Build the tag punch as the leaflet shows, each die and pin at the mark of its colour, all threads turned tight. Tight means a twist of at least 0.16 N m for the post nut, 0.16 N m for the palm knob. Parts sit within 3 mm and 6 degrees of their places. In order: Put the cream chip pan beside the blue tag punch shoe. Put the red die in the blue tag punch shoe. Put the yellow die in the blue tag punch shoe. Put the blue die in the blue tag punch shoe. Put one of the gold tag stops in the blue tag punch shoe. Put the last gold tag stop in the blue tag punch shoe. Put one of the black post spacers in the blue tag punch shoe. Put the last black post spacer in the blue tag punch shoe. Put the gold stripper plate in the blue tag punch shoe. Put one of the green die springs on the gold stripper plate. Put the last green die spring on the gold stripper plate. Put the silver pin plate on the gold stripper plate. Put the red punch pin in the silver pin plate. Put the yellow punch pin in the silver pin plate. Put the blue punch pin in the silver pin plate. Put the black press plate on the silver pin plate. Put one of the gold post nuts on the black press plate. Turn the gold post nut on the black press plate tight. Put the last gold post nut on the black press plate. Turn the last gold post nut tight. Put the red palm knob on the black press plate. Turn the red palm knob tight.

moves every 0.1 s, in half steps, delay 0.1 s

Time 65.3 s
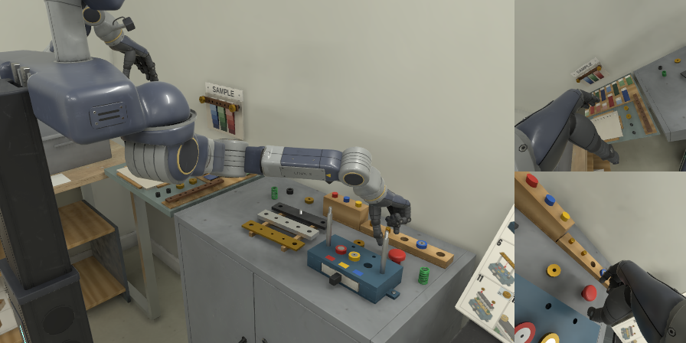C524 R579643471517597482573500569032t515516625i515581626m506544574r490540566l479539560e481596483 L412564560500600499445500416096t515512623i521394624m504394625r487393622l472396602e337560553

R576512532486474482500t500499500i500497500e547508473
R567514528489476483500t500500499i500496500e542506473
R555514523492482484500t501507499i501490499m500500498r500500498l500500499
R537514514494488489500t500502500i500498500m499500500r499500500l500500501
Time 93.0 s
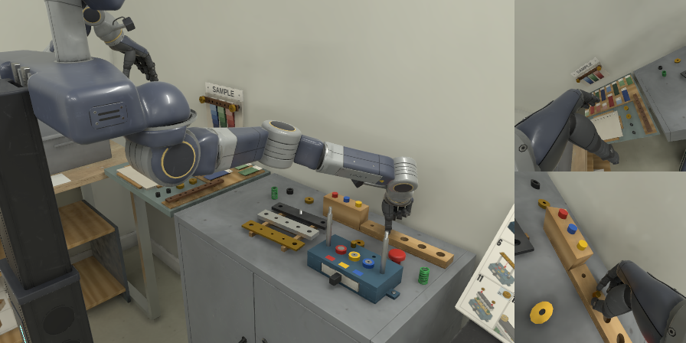C524 R586654499500600500530500595005t515532624i515562625m507543574r490540566l479539559e509582470 L412563560500600499445500416096t515512623i521394624m504394625r487393622l472396602e337560553

Rt500504500i501495500
Rt500501500i500499500
Rt501507498i501493498m500500499r500500499
Rt501513495i502487495m500500497r500500497l500500497
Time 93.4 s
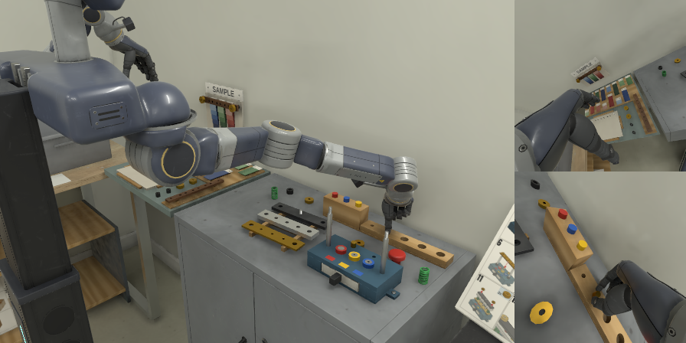C524 R586654499500600500530500595003t515534625i516560626m507543574r490540566l479539559e509582470 L412563560500600499445500416096t515512623i521394624m504394625r487393622l472396602e337560553

Rt502517493i503483493
Rt501516494m500500497r500500497
Rt501517494m500500497r500500497l501501498
Ri502484494m500500497l501501498
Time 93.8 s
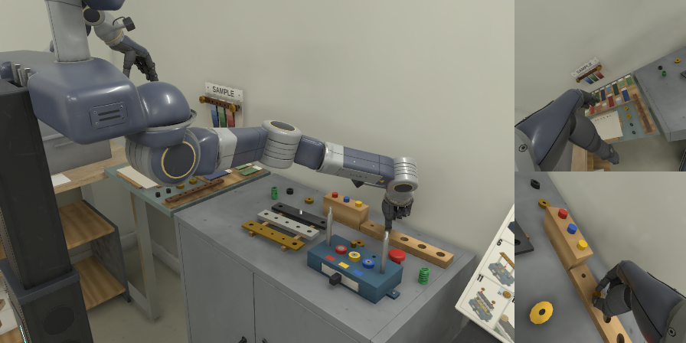C524 R586655499500600500530500595000t515535624i516558625m507543571r490540563l479540556e509582470 L412563560500600499445500416096t515512623i521394624m504394625r487393622l472396602e337560553

Rt502517494m500500497r500500497l501501498
R499496498m500500497r500500497l500500498
R499484498
R497472495500498500500m500500497r500501497l500500498e500482504
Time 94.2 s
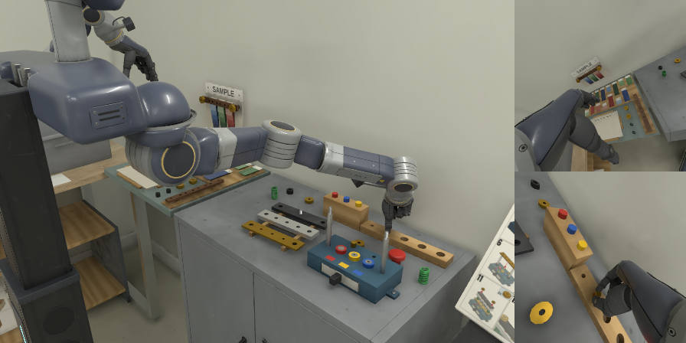C524 R586654499500600500530500595001t515535624i516558625m507544567r490540559l479540554e509582470 L412563560500600499445500416096t515512623i521394624m504394625r487393622l472396602e337560553

R491470482500490500500e502478504
R481470469500480500500m500500497l500501498
R475476452500472500500
R472480442500466500500m500501498r500501499
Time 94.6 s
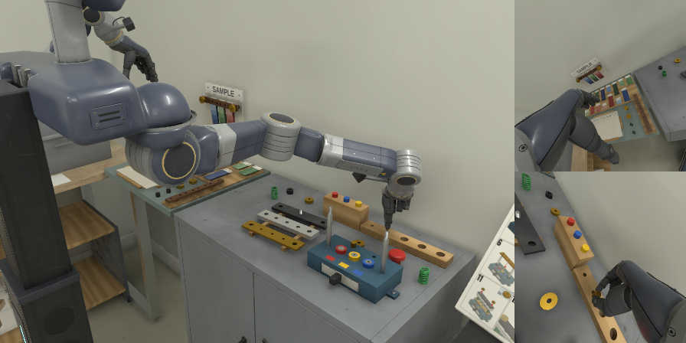C524 R584648494501600500520500598001t515535624i516558625m507544564r490541557l478541552e508578472 L412563560500600499445500416096t515512623i521394624m504394625r487393622l472396602e337560553

R469484437501464502500
R469486437501462502500
R469488437500462500500r499501499e516496483
R469490437498464501500e514498484
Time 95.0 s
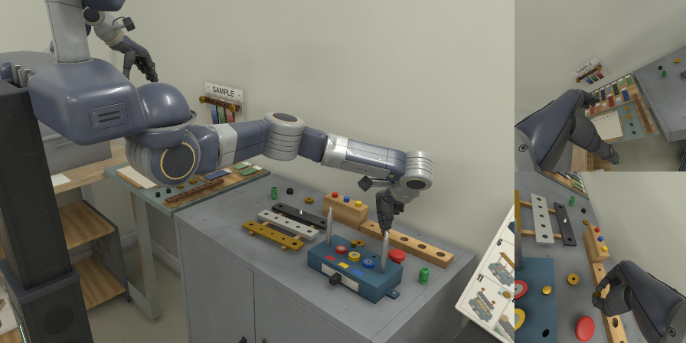C524 R577644481501600501492500600001t515535624i516558625m507545563r490542556l478541551e511577470 L412563560500600499445500416096t515512623i521394624m504394625r487393622l472396602e337560553

R469492437499464503500e515504481
R469494437499464503500e515506481
R471496445500468500500e513504486
R476498454500472500500e510506488
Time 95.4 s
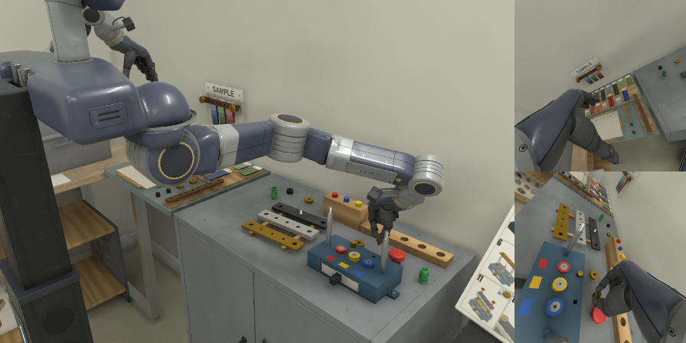C524 R571643468501600500465500594001t515535624i516558625m507545563r490543556l478541551e513577467 L412563560500600499445500416096t515512623i521394624m504394625r487393622l472396602e337560553

R482504466499482503500
R489508479499490503500
R493506488
hold
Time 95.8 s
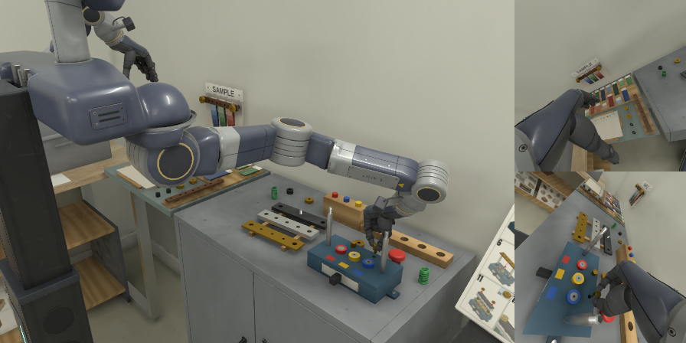C524 R567644462500600501454500589001t515535624i516558625m507545563r490543556l478541551e514579465 L412563560500600499445500416096t515512623i521394624m504394625r487393622l472396602e337560553

hold
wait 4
R499502498502500499500
R497506499504500500500
R496510497505500502500
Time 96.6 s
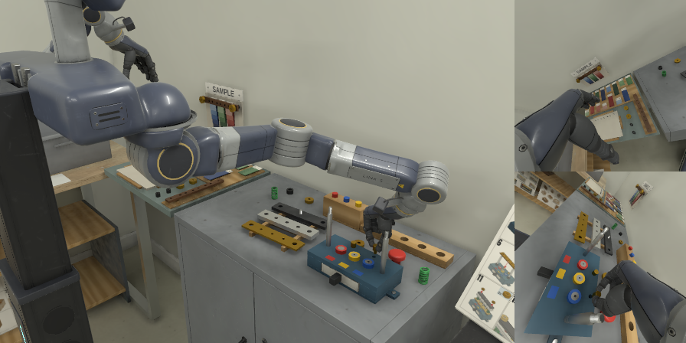C524 R567644462500600501454499589001t515535624i516558625m507545563r490543556l478541551e515579464 L412563560500600499445500416096t515512623i521394624m504394625r487393622l472396602e337560553

R496510497
R498508496
R499508498
R499510498
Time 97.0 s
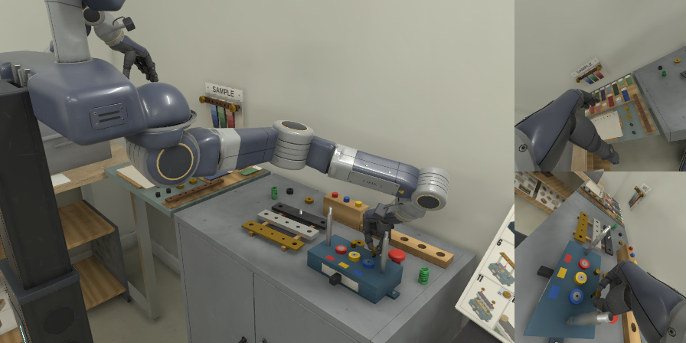C524 R567646461499600503454497589001t515535624i516558625m507545563r490543556l478541551e515580464 L412563560500600499445500416096t515512623i521394624m504394625r487393622l472396602e337560553

R499510498
R499510498502500499500
hold
hold
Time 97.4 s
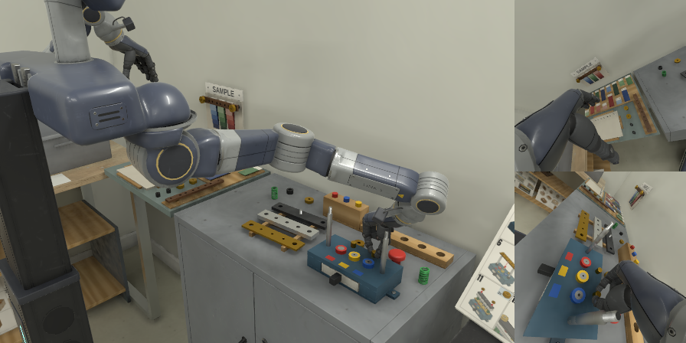C524 R567648462499600503454497589001t515535624i516558625m507545563r490543556l478541551e515582463 L412563560500600499445500416096t515512623i521394624m504394625r487393622l472396602e337560553

hold
Rt502514496i502486495
Rt501506498i501494498
Rt500499500i500501500
Rt500498500i500502500
Rt500497500i500503500
Rt500496500i500504500
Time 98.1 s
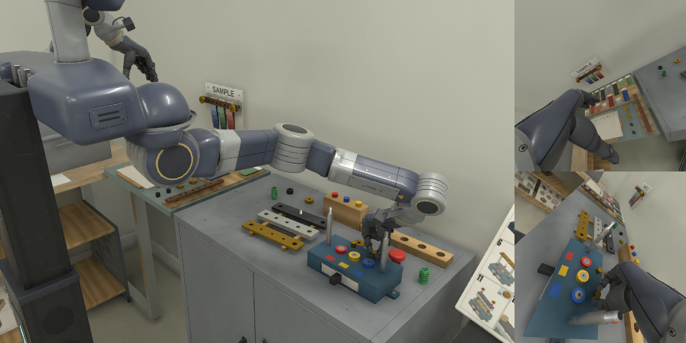C524 R567649462500600504454497589004t516533624i516560625m507545563r490543556l478541551e515582463 L412563560500600499445500416096t515512623i521394624m504394625r487393622l472396602e337560553

Rt500496500i499504500m500500503r500500503l500500502
Rt499495500m500499504r500499504l500499503
Rt499496500m499499508r500498507l501498506
Rt500496500i500501500l501498505
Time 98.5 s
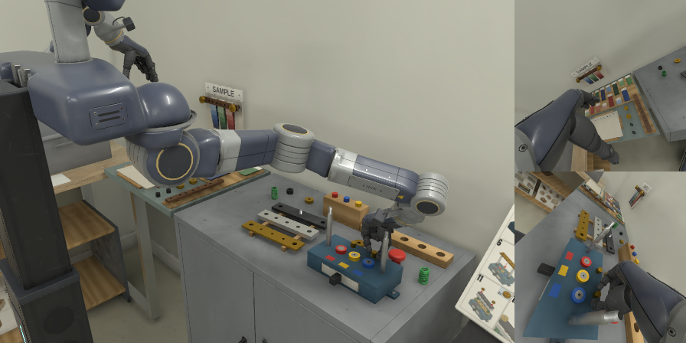C524 R567649462500600504454497589011t515529624i515565625m507544566r490542559l478541553e515582463 L412563560500600499445500416096t515512623i521394624m504394625r487393622l472396602e337560553

Rt500499500r500500504l500500503
Rt500501500m500501503r500500502l500500502
Rm500500502r500500502l500500502
Rt500498501i500503500m500500502
R496484502t500493501i500506500m500500502r500500502
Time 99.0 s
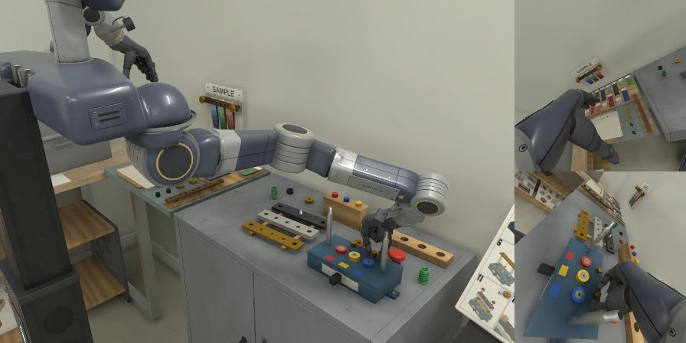C524 R567649462500600504454497589012t515528624i515566625m506544572r490541565l478539559e515582463 L412563560500600499445500416096t515512623i521394624m504394625r487393622l472396602e337560553

R495464507500502500500t500492500i500506500
R486464534497512504500t500495500
R474476566497522506500t500499500e462478547
R466486586497528508500e452478555
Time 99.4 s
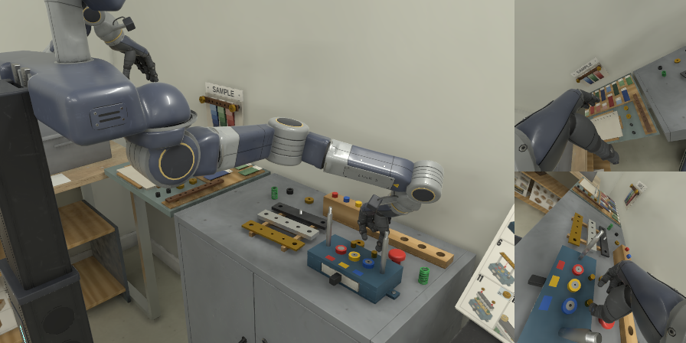C524 R565643467498600502460497591022t515521625i515572625m506544574r490541566l478539559e513579467 L412563560500600499445500416096t515512623i521394624m504394625r487393622l472396602e337560553

R464492591497530508500t500501500e445484554
R464496591496532509500e445484550
R465496593497532508500
R464500591498532510500
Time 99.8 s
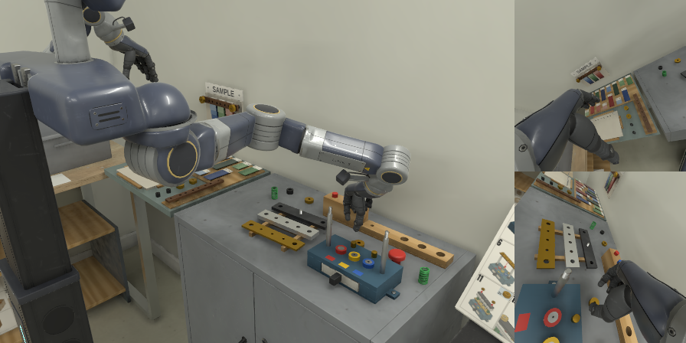C524 R557641488492600501483498598022t515521625i515572625m506544574r490541566l478539559e501574479 L412564560500600499445499416096t515512623i521394624m504394625r487393622l472396602e337560553

R464500591498532510500
R465498593500530509500e445486529
R464498591500530509500e448484525
R464500591500532509500e444488523
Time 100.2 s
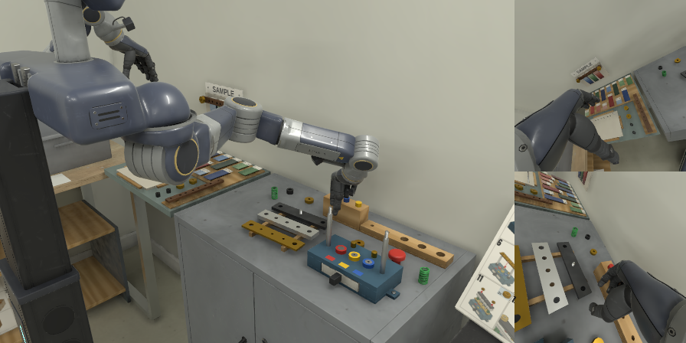C524 R550641507485599502504498600022t515521625i515572625m506544574r490541566l478539559e488572487 L412563560500600499445500416096t515512623i521394624m504394625r487393622l472396602e337560553

R464500589502532508500e445496520
R466498590502532508500e449492515
R466498590502532508500e455492513
R464498591505530509500
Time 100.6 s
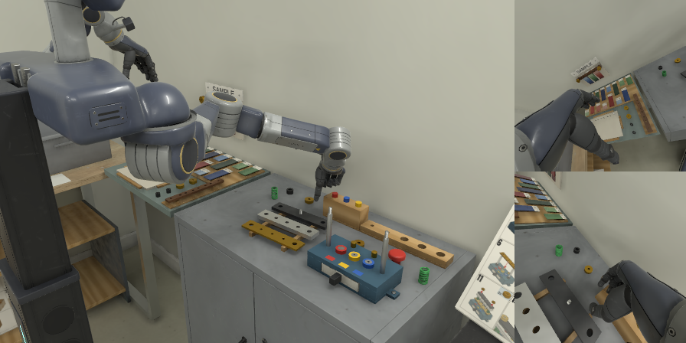C524 R541641531479597508531499595022t515521625i515572625m506544574r490541566l478539559e476570491 L412563560500600499445500416096t515512623i521394624m504394625r487393622l472396602e337560553

R464500589505530509500
R465500588504532507500
R465502588504532507500e468506503
R463508588506532508500e477512503
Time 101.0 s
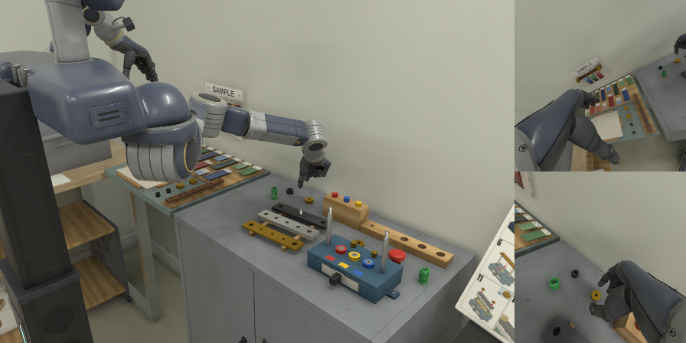C524 R533642552475596516553500585022t515521625i515572625m506544574r490541566l478539559e467571493 L412563560500600499445500416096t515512623i521394624m504394625r487393622l472396602e337560553

R463518585506532508500e481520499
R471532570506528506500
R481542549506522503500
R491544525504514503500
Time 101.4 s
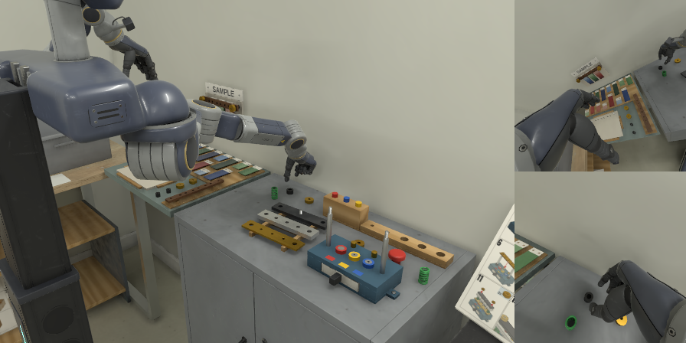C524 R526647570474593525570500571022t515521625i515572625m506544574r490541566l478539559e463575493 L412563560500600499445499416096t515512623i521394624m504394625r487393622l472396602e337559553

R496534509
R499520498
hold
hold
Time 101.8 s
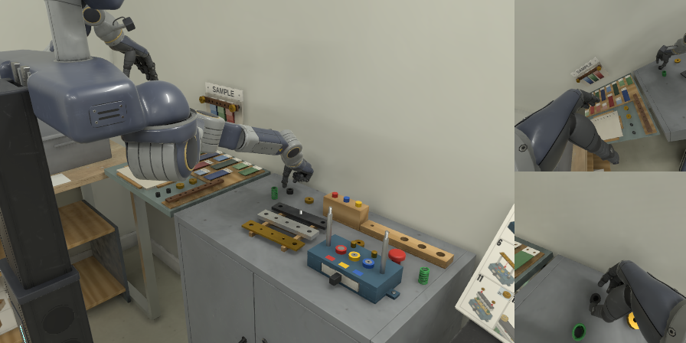C524 R525654573474593527573500568022t515521625i515572625m506544574r490541566l478539559e465581492 L412563560500600499445500416096t515512623i521394624m504394625r487393622l472396602e337559553

hold
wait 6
R500496496
hold
hold
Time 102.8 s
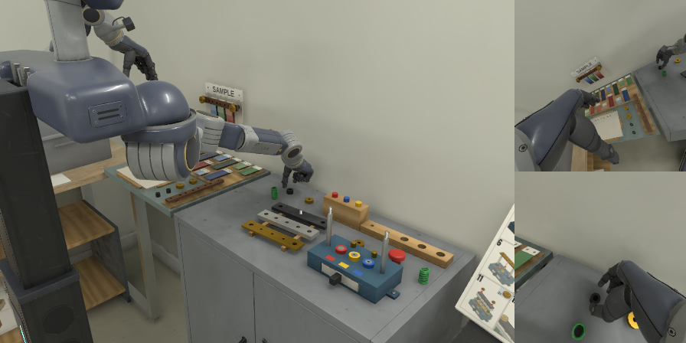C524 R525654573475593527573500568022t515521625i515572625m506544574r490541566l478539559e465581492 L412563560500600499445500416096t515512623i521394624m504394625r487393622l472396602e337559553

hold
R498504496
R498512496500502500500
R501518497
R501520497
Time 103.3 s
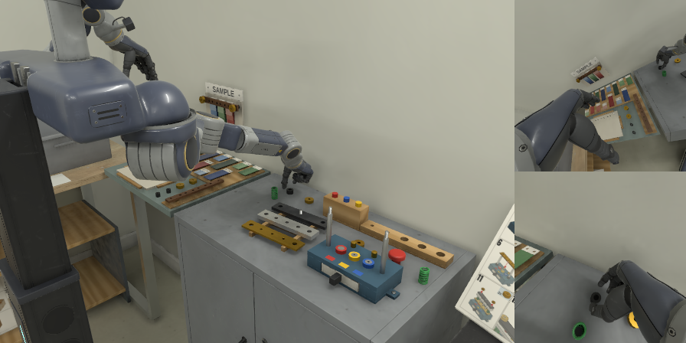C524 R525655573475593527574501568022t515521625i515572625m506544574r490541566l478539559e465582492 L412563560500600499445500416096t515512623i521394624m504394625r487393622l472396602e337559553

R500518496
R498516496
R501510497502500499500
R501504497
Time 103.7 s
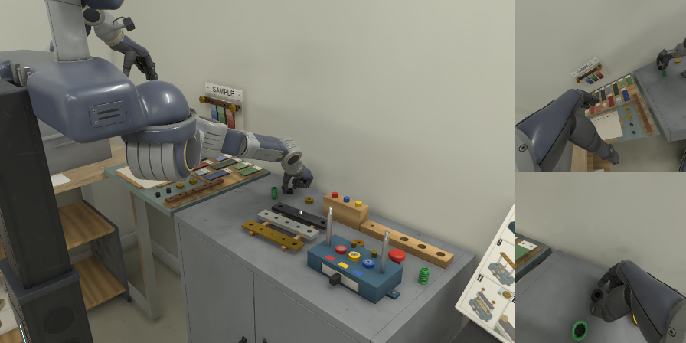C524 R525659573475593527574501568022t515521625i515572625m506544574r490541566l478539559e466584491 L412563560500600499445500416096t515512623i521394624m504394625r487393622l472396602e337559553

hold
R500500496
Rt500505500i500496500
Rt500506500i500495500
Ri500495500
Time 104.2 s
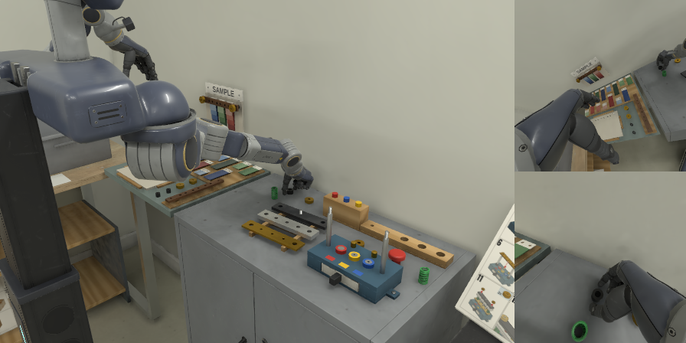C524 R525660573475593527574500567021t515522625i515572626m506544574r490541566l478539559e467585490 L412563560500600499445500416096t515512623i521394624m504394625r487393622l472396602e337559553

R498498496t500505500i500495500
Rt500505500i500495500
Rt500505500i500495500
Rt500505500i500494500
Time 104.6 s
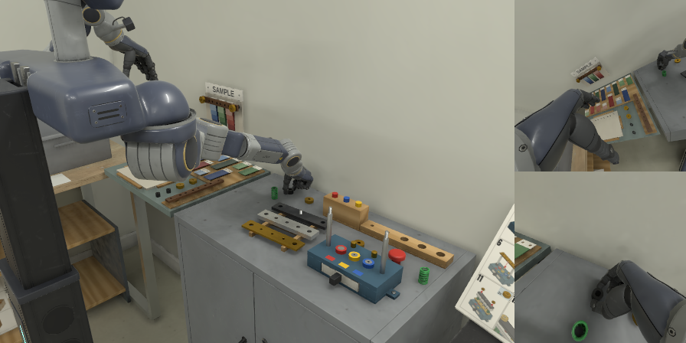C524 R525660573475593527574500568012t515528625i516566626m506544574r490541566l478539559e467585490 L412563560500600499445500416096t515512623i521394624m504394625r487393622l472396602e337559553

Rt500505498i500494498
Rt500510496i501489496m500500497r500500497l501500498
Rt501515495i502486495
Rm500500497r500500497l501501497
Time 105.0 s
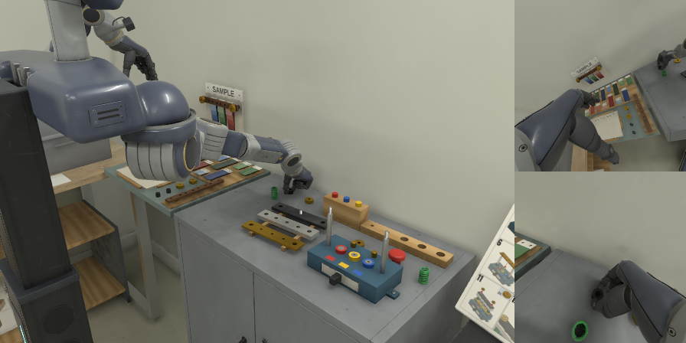C524 R525660573475593527574500568009t515530625i515563625m506544574r490541566l478539559e466585490 L412563560500600499445500416096t515512623i521394624m504394625r487393622l472396602e337559553

Rm500500497r500500497
Rm500500497l501500498
R500498496m500500497r500500497l500500498
hold
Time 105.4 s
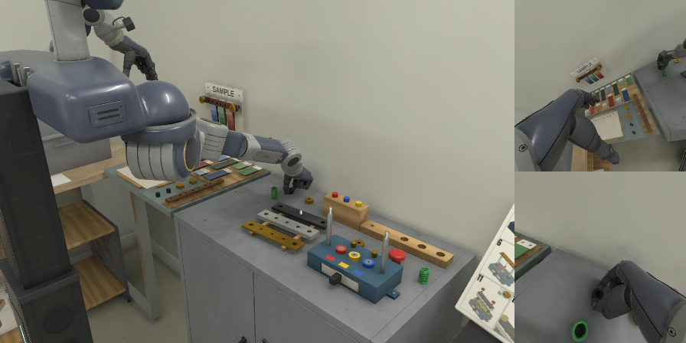C524 R525660573475593527574500568008t515530624i515563625m506544569r490541562l479540556e466585490 L412563560500600499445500416096t515512623i521394624m504394625r487393622l472396602e337559553

R500496496m500500497r500501497l500500498
R501482486
R504466473m500500497r500501497l500501498e481470510
R506458452e473458514
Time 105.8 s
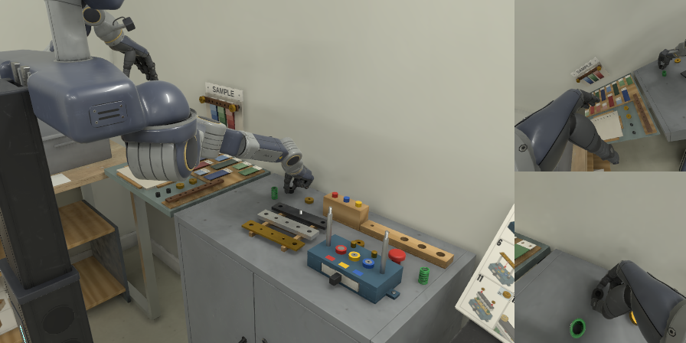C524 R525658571475593528574500567008t515530624i515563625m507544566r490541559l479540553e465584491 L412564560500600499445499416096t515512623i521394624m504394625r487393622l472396602e337559553

R509458427m500500497r500501498l500501498
R511458410
R515458404
R517460400e486470503
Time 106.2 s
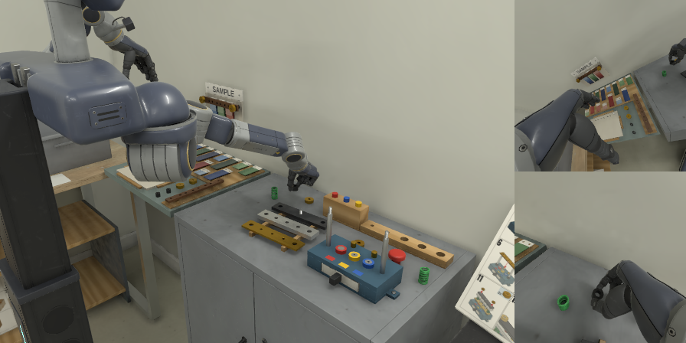C524 R528649555475593528574499567008t515530624i515563625m507544563r490542556l478541551e457575493 L412563560500600499445500416096t515512623i521394624m504394625r487393622l472396602e337560553

R517460400e499468503
R517460400e505472502
R517460400e507474501
R517460399
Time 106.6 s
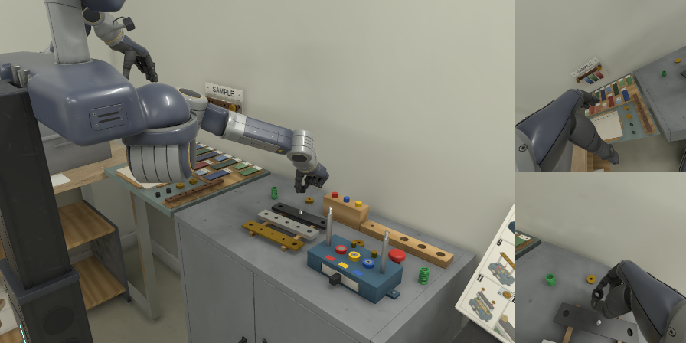C524 R532640533475593528574499567008t515530624i515563625m507544563r490542556l478541551e455568494 L412563560500600499445499416096t515512623i521394624m504394625r487393622l472396602e338560554

R517460399
R519460399e533482498
R519460399e538478498
R518460398e547482495
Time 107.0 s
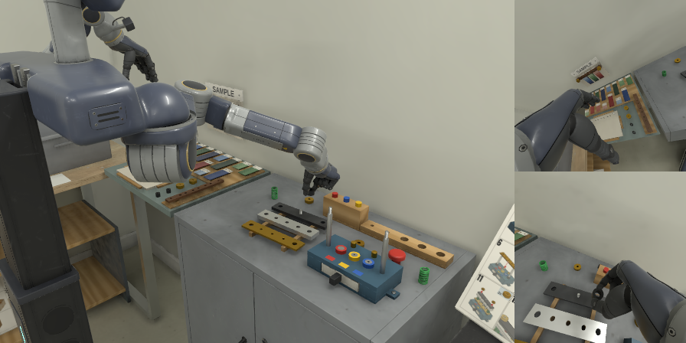C524 R535631512476593528574499567008t515530624i515563625m507544563r490542556l478541551e459563494 L412564560500600499445499416096t515512623i521394624m504394625r487393622l472396602e337560553

R517462399e551484493
R517462400e556484491
R517464400
R516470410
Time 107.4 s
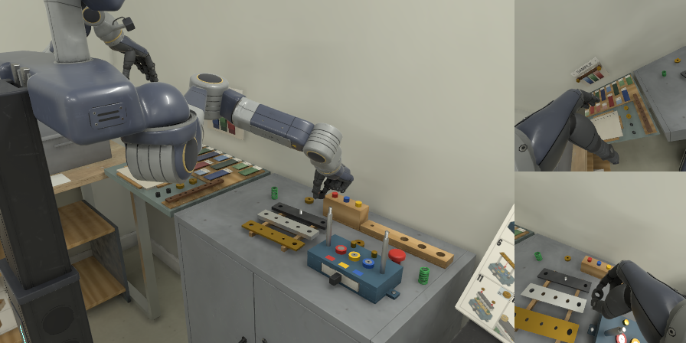C524 R539623490476593528574499567008t515530624i515563625m507544563r490542556l478541551e469559492 L412563560500600499445500416096t515512623i521394624m504394625r487393622l472396602e337560553

R513478425
R508490446
R504500464e530496489
R501504481e517498493
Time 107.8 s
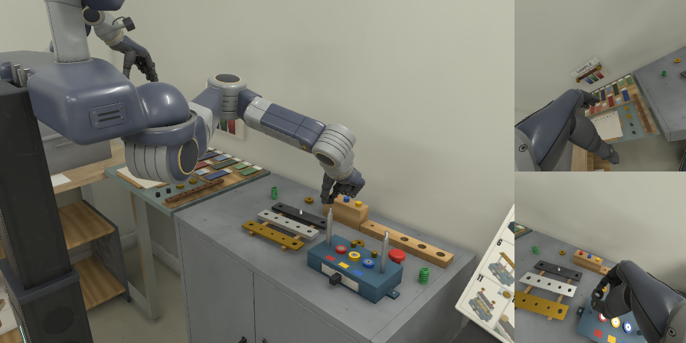C524 R541619476475593528574500568008t515530624i515563625m507544563r490542556l478541551e480559490 L412563560500600499445500416096t515512623i521394624m504394625r487393622l472396602e337560553

hold
R501500497
hold
hold
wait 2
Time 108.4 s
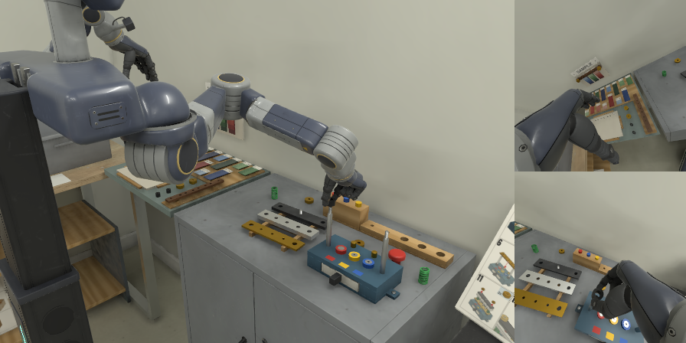C524 R542619474475593527574500568008t515530624i515563625m507544563r490542556l478541551e482559489 L412563560500600499445500416096t515512623i521394624m504394625r487393622l472396602e337560553

hold
hold
R499500498
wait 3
R501504497498500501500
R501510497
R501516497499500503500
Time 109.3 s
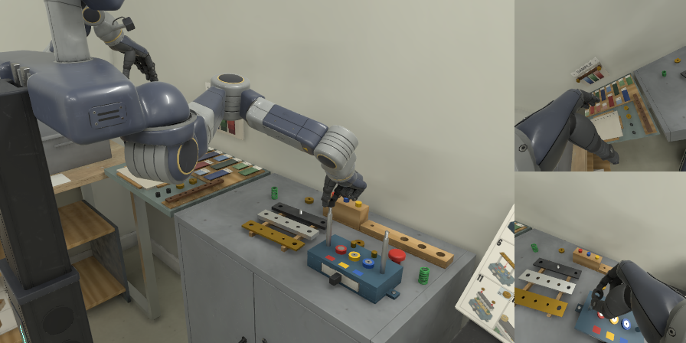C524 R542620475475593527574501567008t515530624i515563625m507544563r490542556l478541551e482559489 L412563560500600499445500416096t515512623i521394624m504394625r487393622l472396602e337560553

R501520497
R501522497t499514496m500501500r500501499l500501500
R498524496
R498534496
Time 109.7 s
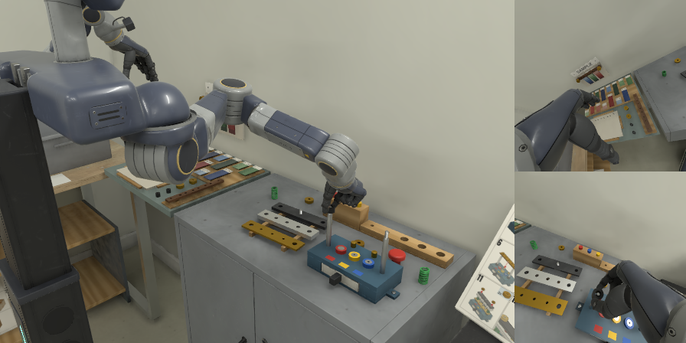C524 R542625475473593526574502568008t515530624i515563625m507545563r490543556l478542551e483562489 L412563560500600499445500416096t515512623i521394624m504394625r487393622l472396602e337560553

R501542497e504520500
R501546497e508518498
R498546496t502514496
R501546497
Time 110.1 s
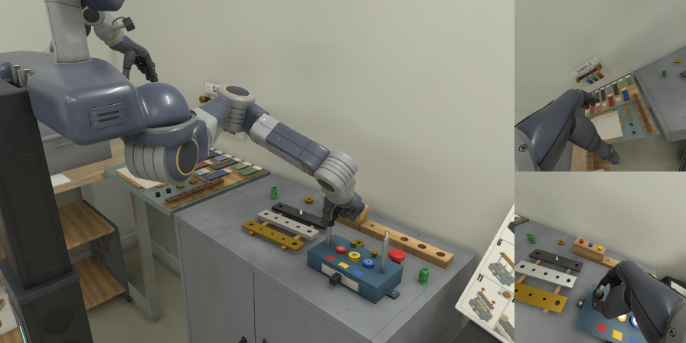C524 R542635475473593527574502567008t514531624i515563625m507545563r490543556l478542551e484566488 L412564560500600499445500416096t515512623i521394624m504394625r487393622l472396602e337560553

R501546497
R499546498
R499544498e506522494
R499532498e504510498
